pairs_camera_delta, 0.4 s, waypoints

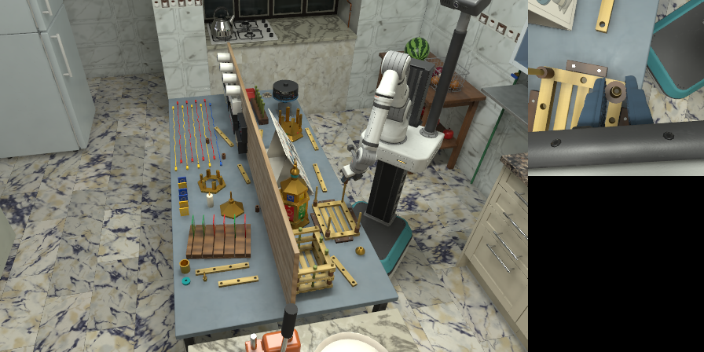R 376 14 1871, -20 43 88, 90 -28 34, 19. Base. Camera 1369, 0 -77 -64

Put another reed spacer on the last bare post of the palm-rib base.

position x=+0 y=+7 z=+6 grip=-9 | base forward=+0 left=+0 turn_left=+0.0
